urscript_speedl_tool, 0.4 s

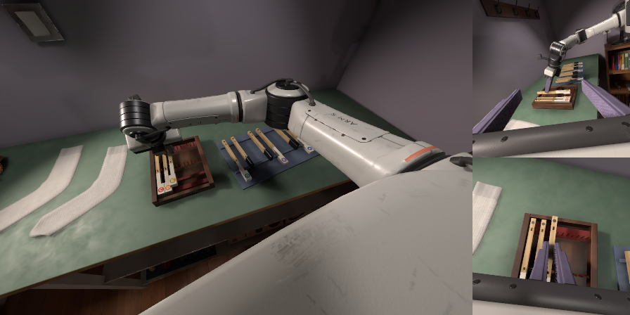R -244 417 382, -18 87 47, 93 0 36, 11. L -458 235 82, 71 12 70, 68 13 -72, 128. Base. Head -27 50. Camera 496, 0 77 64, 100 0 0

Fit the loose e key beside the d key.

speedl(in_tool([-0.005, 0.001, 0.008, 0.00, 0.00, 0.00]), a=5) # right
rq_move(255) # right
speedl(in_tool([0.000, 0.000, 0.000, 0.00, 0.00, 0.00]), a=5) # left
rq_move(0) # left
set_base([0.000, 0.000, 0.000])
set_head([0.00, 0.00])
